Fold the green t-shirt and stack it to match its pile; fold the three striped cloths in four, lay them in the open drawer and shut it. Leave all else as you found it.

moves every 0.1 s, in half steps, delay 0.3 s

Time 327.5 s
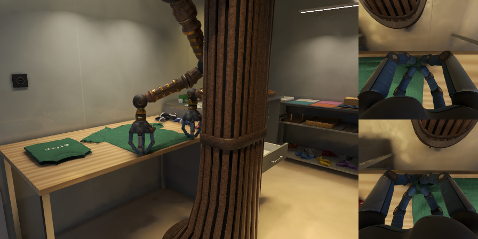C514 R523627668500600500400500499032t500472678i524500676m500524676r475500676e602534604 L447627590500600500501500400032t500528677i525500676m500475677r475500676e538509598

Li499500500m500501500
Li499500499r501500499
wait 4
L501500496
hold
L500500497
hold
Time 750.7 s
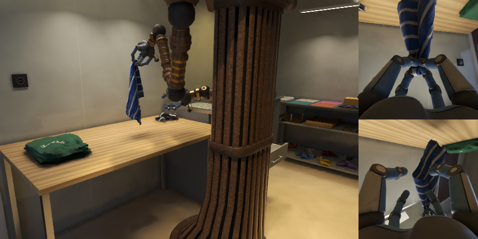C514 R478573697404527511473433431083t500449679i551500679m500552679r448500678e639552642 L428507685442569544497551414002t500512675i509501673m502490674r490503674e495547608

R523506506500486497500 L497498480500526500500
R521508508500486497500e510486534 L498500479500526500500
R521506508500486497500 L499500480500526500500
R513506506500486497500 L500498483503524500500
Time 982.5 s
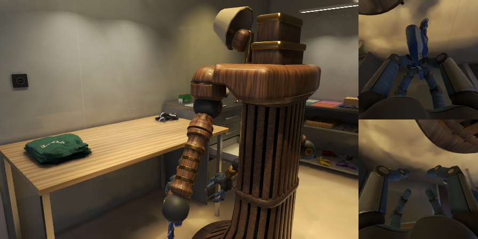C514 R554718629446582519422460452070t500455679i545500679m500545679r455500679e693632615 L493705591478593530481526405008t500514674i513500672m500486672r491504671e496640467

R500458500e501458498 L500458500e500458500
R500458500e501458498 L500458500e500458500
R500462500e500458500 L500460500e500458500
R500460500e500458500 L500458500e500458500
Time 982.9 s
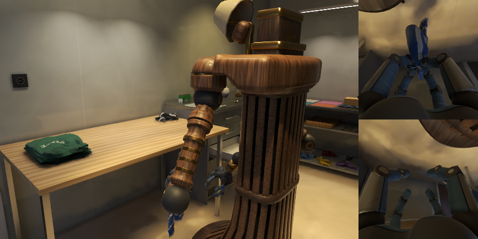C514 R554707630446582519422460452070t500455679i545500679m500545679r455500679e693623615 L493694591478593530481526405008t500514674i513500672m500486672r491504671e497631467

R500456500e502458501 L502456501e500458500
R501458498e502458501 L500458500e500458500
R501458498e503458500 L501458498e498458499
R500458500e501458498 L501458498e498460499
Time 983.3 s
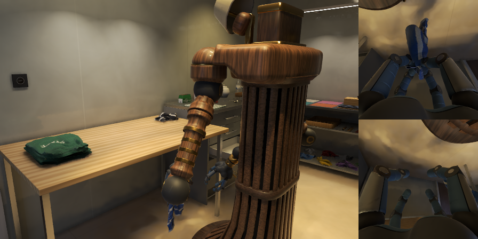C514 R554698630446582519422460452070t500455679i545500679m500545679r455500679e693614615 L493685591478593530481526405008t500514674i513500672m500486672r491504671e497621467

R500460500e500460500 L500460500e500460500
R500458500e502458501 L500458500e500460500
R500458500e502458501 L500458500e500460500
R500460500e501458498 L500460500e500460500
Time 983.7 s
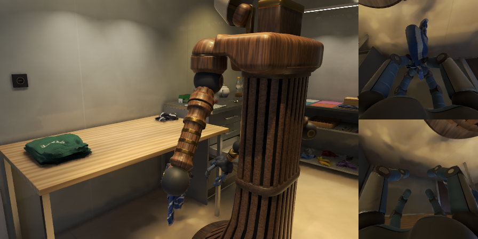C514 R554688629446582519422460452070t500455679i545500679m500545679r455500679e693604615 L493675591478593530481526405008t500514674i513500672m500486672r491504671e496612467

R501460498e501458498 L502458501e500460500
R501460498e502458501 L503458500e500458500
R500458500e502458501 L501458498e501458498
R500458500e501458498 L500460500e501458498
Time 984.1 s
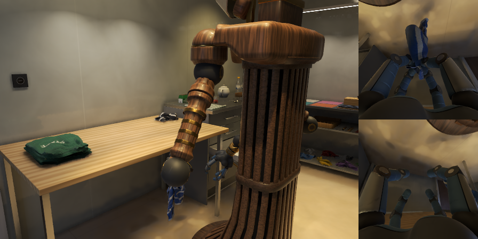C514 R554679630446582519422460452070t500455679i545500679m500545679r455500679e693595615 L493666591478593530481526405008t500514674i513500672m500486672r491504671e496603467

R500458500e501458498 L500458500e500458500
R500458500e502458501 L501456498e498458499
R500458500e502458501 L501456498e498458499
R501458498e503458500 L500458500e500458500
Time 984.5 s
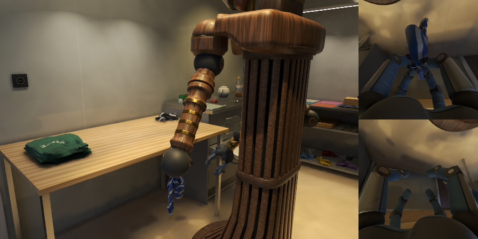C514 R554670629446582519422460452070t500455679i545500679m500545679r455500679e693586615 L493657591478593530481526405008t500514674i513500672m500486672r491504671e497594467

R501458498e501458498 L500460500e500460500
R502460501e501458498 L500460500e500460500
R502460501e502458501 L502458501e500460500
R500458500e502458501 L502458501e500460500
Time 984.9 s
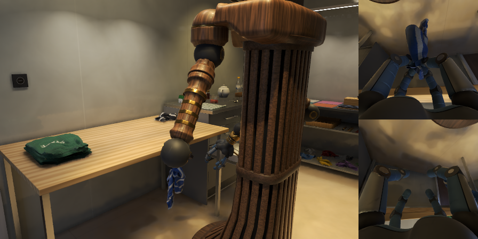C514 R554660629446582519422460452070t500455679i545500679m500545679r455500679e693576615 L493648591478593530481526405008t500514674i513500672m500486672r491504671e496584467

R500456500e500458500 L501458498e501458498
R500458500e500458500 L501458498e500458497
R501458498e500458500 L500456500e498458499
R501458498e501458498 L500456500e500458500
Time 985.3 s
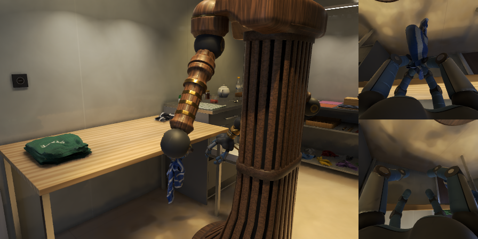C514 R554652630446582519422460452070t500455679i545500679m500545679r455500679e693567615 L493640591478593530481526405008t500514674i513500672m500486672r491504671e496575467

R500460500e500458500 L501460498e500458500
R500466500e500460500 L501466498e500458500
R500472500e498464499 L500472500e500462500
R501478498e500472500 L502478501e500472500
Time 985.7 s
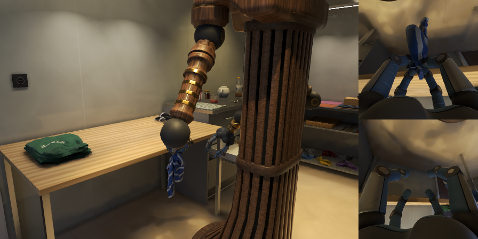C514 R554642629446582519422460452070t500455679i545500679m500545679r455500679e693558615 L493629591478593530481526405008t500514674i513500672m500486672r491504671e496566467

R501486498e502484501 L503486500e500484500
R502492501 L501492498e498494499
R502496501
hold
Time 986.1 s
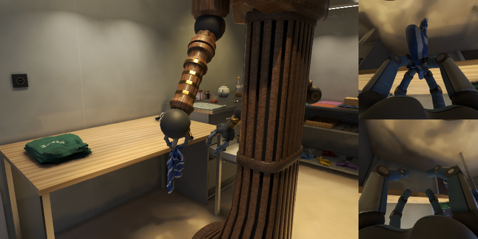C514 R554635629446582519422460452070t500455679i545500679m500545679r455500679e692550615 L493623591478593530481526405008t500514674i513500672m500486672r491504671e496558467

hold
hold
R501490498e501490498 L500490500e500492500
R501476498e501476498 L500474500e500476500
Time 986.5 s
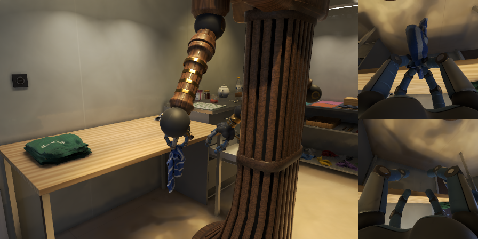C514 R554635630446582519422460452070t500455679i545500679m500545679r455500679e692549615 L493622591478593530481526405008t500514674i513500672m500486672r491504671e496557467

R500462500e500462500 L501460498e501464498
R500452500e502458501 L501452498e501458498
R500450500e503456500 L502450501e500458500
R500454500e503456500 L502454501e500458500
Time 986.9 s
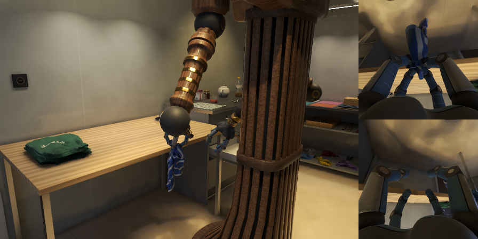C514 R554632629446582519422460452070t500455679i545500679m500545679r455500679e692547615 L493619591478593530481526405008t500514674i513500672m500486672r491504671e496554467

R500466500e500458500 L500466500e500458500
R501484498e500476500 L501484498e498474499
R501496498
hold
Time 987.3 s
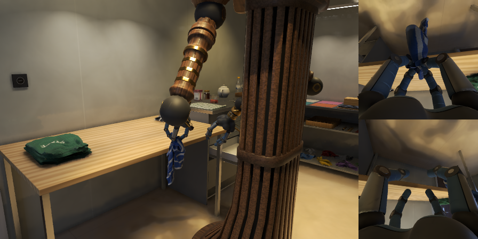C514 R554621630446582519422460452070t500455679i545500679m500545679r455500679e693537615 L493609591478593530481526405008t500514674i513500672m500486672r491504671e496545467

L500496500
hold
hold
hold
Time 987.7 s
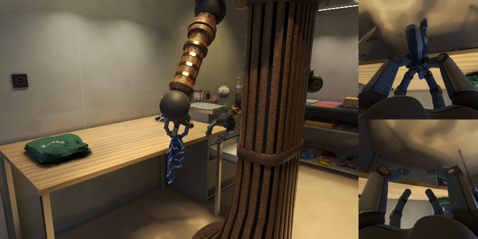C514 R554620629446582519422460452070t500455679i545500679m500545679r455500679e692534615 L493607591478593530481526405008t500514674i513500672m500486672r491504671e496542467

hold
hold
hold
hold
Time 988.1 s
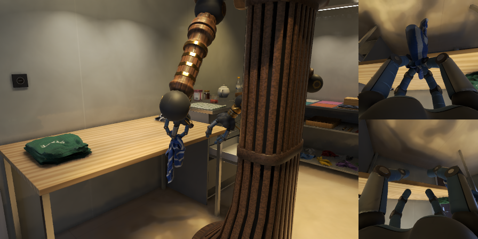C514 R554619630446582519422460452070t500455679i545500679m500545679r455500679e692534615 L493607591478593530481526405008t500514674i513500672m500486672r491504671e496542467

hold
hold
R482484512501496506500 L491476509508500506500
R464470523502490511500 L482454519515500510500
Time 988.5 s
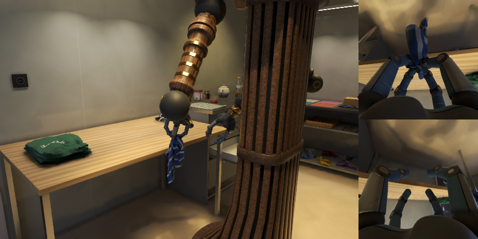C514 R554619630446582519422460452070t500455679i545500679m500545679r455500679e692534615 L493607591478593530481526405008t500514674i513500672m500486672r491504671e496542467

R459466527504488512500 L479446522516500512500
R459464527504490512500 L478446521518500513500e498490486
R459464527504490512500 L478446521518500513500e496488488
R457466526504488512500 L478446521518500513500e500492490
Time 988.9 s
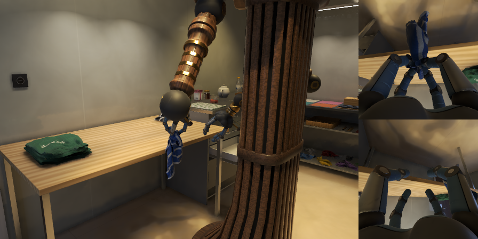C514 R549615633441579517426456448070t500455679i545500679m500545679r455500679e692535619 L490600594474589537479532408008t500514674i513500672m500486672r491504671e497541466

R459466527504488512500 L478448521518500513500e503494490
R457468526502490511500 L479448522518500513500e503494490
R452476522502490511500 L479446522518498513500e503494492
R446484518500490510500 L478448521516498512500e502498494
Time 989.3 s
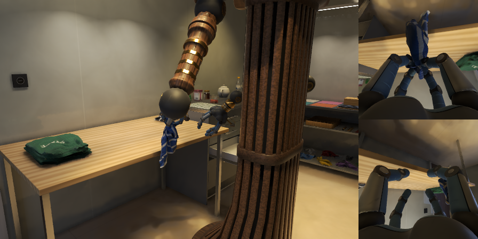C514 R539608639433573513435452441070t500455679i545500679m500545679r455500679e689536628 L484588600466581548476542412008t500514674i513500672m500486672r491504671e496539463

R441488517501488508500 L474454523513500509500
R441488517501488508500 L471460526510500507500
R441488517500490510500 L472462529508500506500i470500477
R443488518500490510500 L473462528507500505500
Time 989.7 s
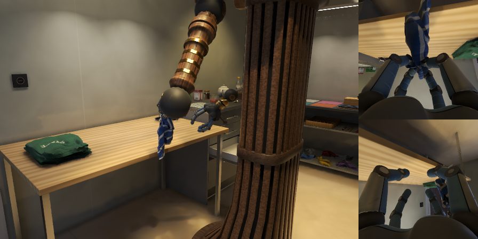C514 R527603644427568508444447436070t500455679i545500679m500545679r455500679e682539639 L479576605459571557473550418008t500514674i513500672m500486672r491504671e497539462

R443488518501490508500 L473462528507500505500e491512523
R442486516501490508500 L473462528508500506500e490512525
R442486516500488510500 L471462526507500505500
R442488516500488510500 L471462526507500505500
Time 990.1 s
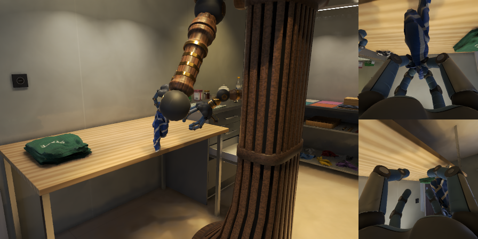C514 R513600648422563501454444431070t500455679i545500679m500545679r455500679e672542649 L472568612456566561471553420008t500514674i513500672m500486672r491504671e496542467

R443488518500490510500 L472462529508500506500
R443488518499490509500 L472462529508500506500
R442486516501490508500 L471462526507500505500t500479485e496514534
R441486517501490508500e448502529 L471464526505500506500e495514535
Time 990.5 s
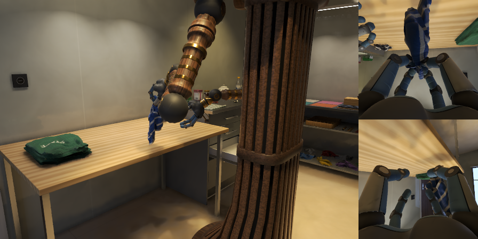C514 R499597651418557494464441427070t500455679i545500679m500545679r455500679e661544659 L465560618454562564469556423008t500514674i513500672m500486672r491504671e495545473

R443488518500490510500e450510516 L469470530e496518544
R447490516501490508500e453512508 L464478533e497522552
R470494508501494506500e472508502 L463480535e501522557
R493498503e492502497 L465480536e503522558
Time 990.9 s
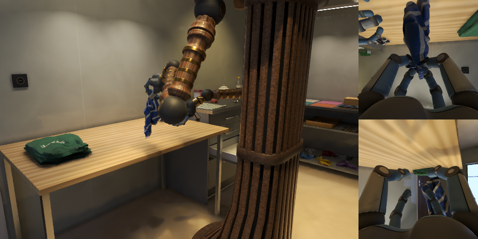C514 R485595655416552487474439425070t500455679i545500679m500545679r455500679e649544668 L458552625452558566466558426008t500514674i513500672m500486672r491504671e494548480

L467480536e504520560
L466480535e505520562
L465478536e519524570
R501498498 L463480535e529526577
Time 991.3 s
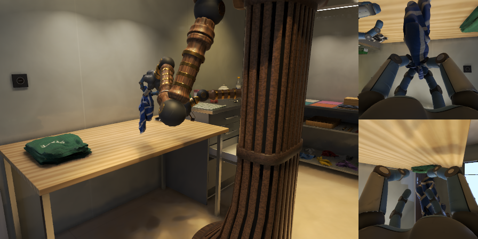C514 R479594657415549484479439424070t500455679i545500679m500545679r455500679e643545670 L449547634452558566466558426008t500514674i513500672m500486672r491504671e494553493

L466480535e517518569
L468482531e511512564
L479488519502498501500e512508543
Le508504516
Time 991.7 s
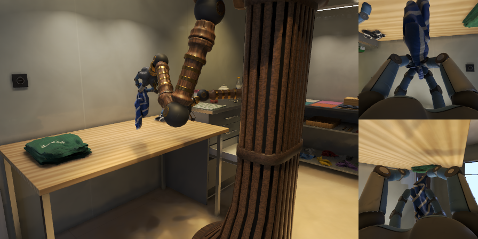C514 R479594657415549484479439424070t500455679i545500679m500545679r455500679e643545669 L441543642453558566466558426008t500514674i513500672m500486672r491504671e497558508

hold
L502496497
L501498498502500501500
hold
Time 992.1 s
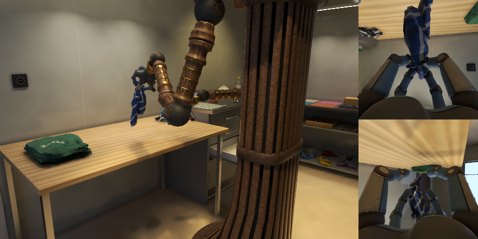C514 R480594657415549484479439424070t500455679i545500679m500545679r455500679e643545669 L437542646452558566467558425008t500514674i513500672m500486672r491504671e499560518

hold
L502498497
hold
R502498497
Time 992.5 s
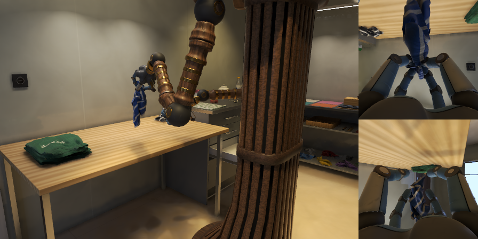C514 R480594657415549484479439424070t500455679i545500679m500545679r455500679e643545669 L437541646452557567467558426008t500514674i513500672m500486672r491504671e499560518

R503496495 L502498494
hold
hold
hold
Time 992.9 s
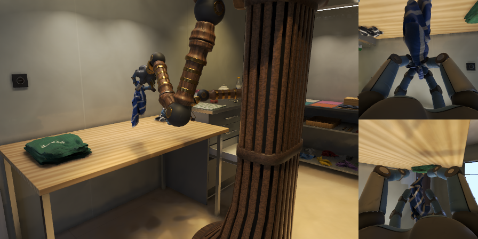C514 R480594657415549484479439424070t500455679i545500679m500545679r455500679e643545669 L437541646452557567466558426008t500514674i513500672m500486672r491504671e500560517

hold
hold
hold
hold
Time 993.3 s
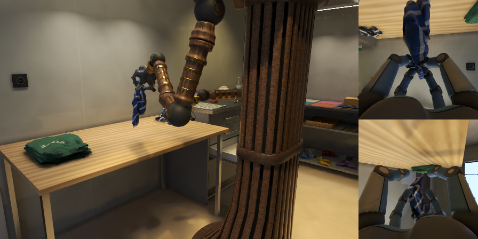C514 R480593656415549484479439424070t500455679i545500679m500545679r455500679e644545669 L437541645452557567466558426008t500514674i513500672m500486672r491504671e500560517

hold
hold
hold
hold
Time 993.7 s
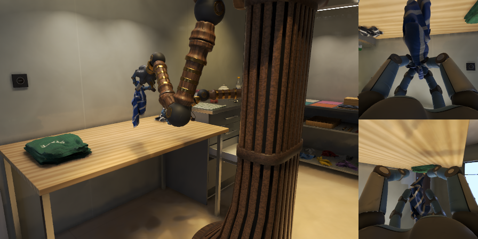C514 R480593656415549484479439424070t500455679i545500679m500545679r455500679e644545669 L437541645452557567466558426008t500514674i513500672m500486672r491504671e500560517

hold
hold
hold
hold
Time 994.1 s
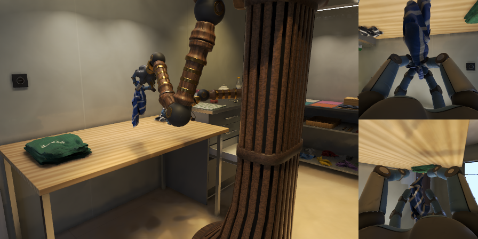C514 R480593657415549484479439424070t500455679i545500679m500545679r455500679e644545669 L437541645452557567466558426008t500514674i513500672m500486672r491504671e500560517

hold
hold
hold
R483498496500492500500e475494521
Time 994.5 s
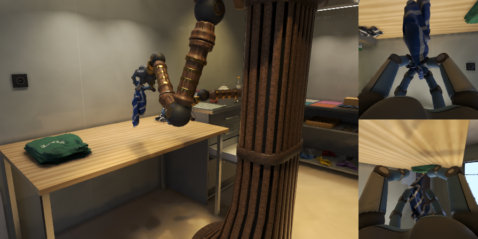C514 R480593656415549484479439424070t500455679i545500679m500545679r455500679e644545669 L437541645452557567466558426008t500514674i513500672m500486672r491504671e500560517

R466498496499484502500e455490536
R460498498499480502500e450512501 L501500498
R461496499500482503500e451542448
R467494494500484503500e454550426
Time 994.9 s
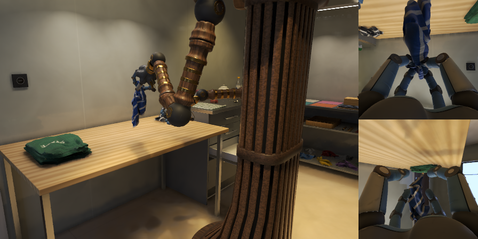C514 R477593656415549480482439423070t500455679i545500679m500545679r455500679e642545671 L437541645452557567466558426008t500514674i513500672m500486672r491504671e500560517

R475494494502488501500e452548419
R479494495502490501500e447548406
R491508496500492500500e448548387
R503520495e449544375
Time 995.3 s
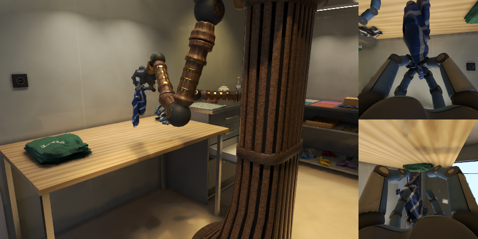C514 R469593655418548469494438422070t500455679i545500679m500545679r455500679e631551663 L437541645452557567467558426008t500514674i513500672m500486672r491504671e500560517

R506520495502500497500e445534373
R502510494502500497500e431522380
R496500495501498498500e415510388
R490488500500496500500e400500395
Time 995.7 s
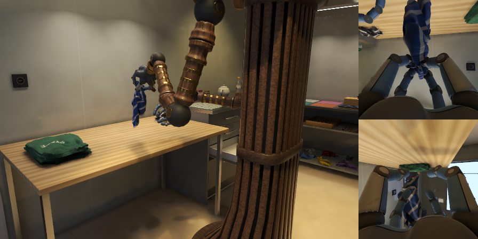C514 R468595654419547464498438422070t500455679i545500679m500545679r455500679e621561639 L437541645452557567467558426008t500514674i513500672m500486672r491504671e500560517

R481474506499496502500e381490398
R484480498499496502500e408486432
R492492501e449490471
R498498499501498498500
